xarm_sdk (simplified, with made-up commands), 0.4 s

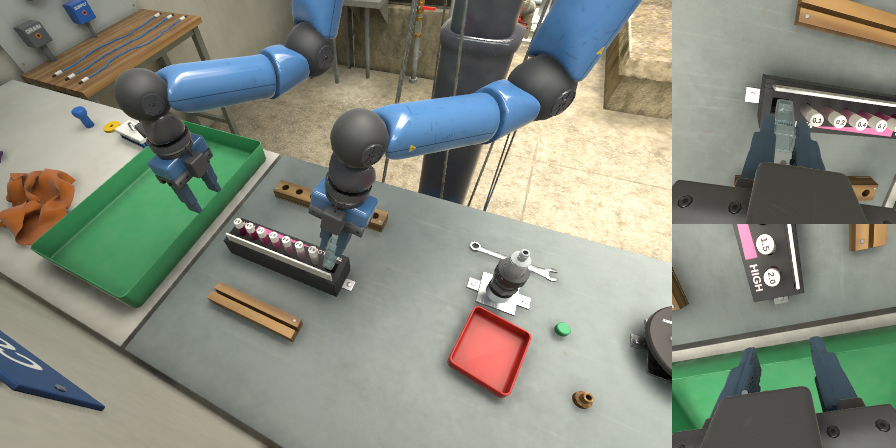R 501 -346 147, 0 0 -100, 100 8 0, 50. L 470 -57 129, 19 -16 -97, 7 -98 18, 19. Base. Camera 732 153 624, -48 -37 -79, -51 86 -9
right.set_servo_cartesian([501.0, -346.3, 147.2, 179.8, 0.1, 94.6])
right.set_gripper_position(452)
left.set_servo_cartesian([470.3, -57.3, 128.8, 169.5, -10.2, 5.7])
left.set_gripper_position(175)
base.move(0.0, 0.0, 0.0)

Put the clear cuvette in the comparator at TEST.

right.set_servo_cartesian([501.3, -346.2, 146.8, 179.8, 0.1, 94.6])
left.set_servo_cartesian([467.0, -54.8, 118.7, 169.5, -10.2, 5.8])
left.set_gripper_position(103)
base.move(0.1, -0.1, 0.0)
